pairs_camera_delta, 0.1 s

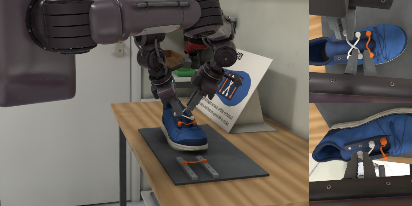R 119 6 1335, -45 74 50, 4 57 -82, 10. L 76 24 1302, 41 73 54, 4 58 -82, 10. Base. Camera 474, 1 -97 -25

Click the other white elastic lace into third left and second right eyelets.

R: position x=-1 y=+5 z=+3 rotation rx=+0.5 ry=+0.0 rz=+0.1 grip=-10 | L: position x=-1 y=+4 z=+4 grip=-10 | base forward=+0 left=+0 turn_left=+0.0
